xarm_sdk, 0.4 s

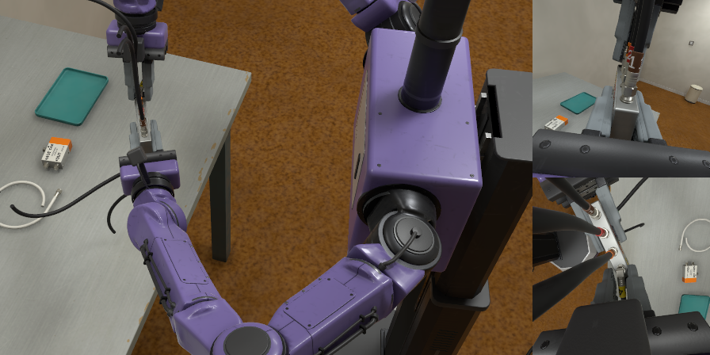R 519 -48 1155, -2 28 -96, 100 7 0, 17. L 506 3 1109, 31 -95 0, -95 -31 0, 24. Camera 231 833 2049, 4 -63 -78, -99 -11 4
right.set_servo_cartesian([519.4, -48.4, 1154.8, 179.8, -16.1, 94.1])
right.set_gripper_position(158)
left.set_servo_cartesian([505.8, 2.8, 1108.9, 176.8, -89.8, -68.7])
left.set_gripper_position(217)

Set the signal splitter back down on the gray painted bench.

right.set_servo_cartesian([526.1, -43.3, 1154.8, 180.4, -15.8, 140.7])
left.set_servo_cartesian([505.1, 3.2, 1109.6, 237.5, -89.9, -129.4])
left.set_gripper_position(4)
